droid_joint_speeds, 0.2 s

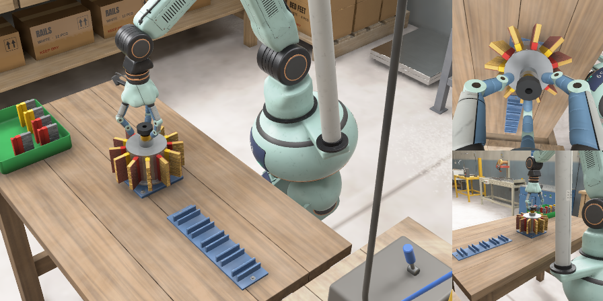R joints -17 7 109 -3 54 -167, 394 122 168, -1 1 -100, -100 -9 1, 53, tips 0 -34 146, 30 18 146, -30 18 146. Torso joints 203. Base. Camera 528 1509 1120, -20 -78 -60, -97 25 0

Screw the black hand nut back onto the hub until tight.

[-0.01, -0.02, 0.03, -0.03, -0.05, 0.10, 0.75, 0.000, 0.055, 0.000, -0.044, -0.029, 0.000, 0.048, -0.029, 0.000, 0.000, 0.000, 0.000, 0.00]
